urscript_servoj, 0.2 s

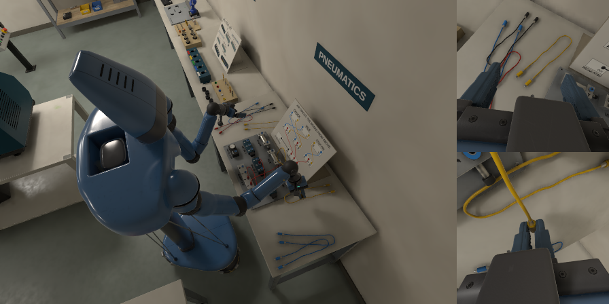R joints -8 27 90 -23 -104 -76, 624 -226 878, 23 -35 -91, 93 -19 30, 11. L joints 20 5 140 0 -95 0, 504 371 1017, 72 26 -64, 34 -94 0, 94. Torso joints 616. Base. Camera 175 -661 2134, 12 56 -82, 93 -34 -10
servoj([-0.1358, 0.4687, 1.5633, -0.3975, -1.8188, -1.3318]) # right
rq_move(224) # right
servoj([0.3519, 0.0857, 2.4461, 0.0007, -1.6566, -0.0011]) # left
rq_move(0) # left
set_torso([0.616])
set_base([0.000, 0.000, 0.0000])

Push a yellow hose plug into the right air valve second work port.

servoj([-0.1238, 0.3744, 1.7489, -0.2894, -1.8046, -1.1783]) # right
rq_move(254) # right
set_base([0.000, 0.000, 0.0005])
